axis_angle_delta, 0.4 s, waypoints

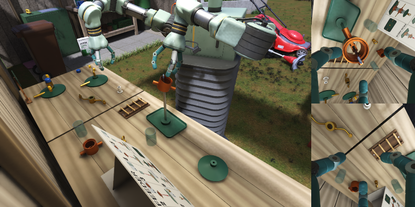R 378 -453 271, 0 0 -100, 0 100 0, 69, tips 0 -43 146, 37 21 146, -37 21 146. L 385 -94 305, 38 -19 -90, 79 57 21, 83, tips 0 50 147, 43 -25 146, -43 -24 147. Base. Camera 1000 211 663, -68 -41 -61, -47 88 -7

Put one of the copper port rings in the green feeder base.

right position: -0.1 0.1 0.0; gripper: 7.0; thumb: 0.0 0.0 0.0; index: 0.0 0.0 0.0; middle: 0.0 0.0 0.0
left position: -0.1 -0.7 0.2; rotation: 0.01 0.00 1.00 7.1; thumb: 0.0 0.0 0.0; index: -0.1 0.0 0.0; middle: 0.0 0.0 0.0
base: 0.0 0.0 0.0
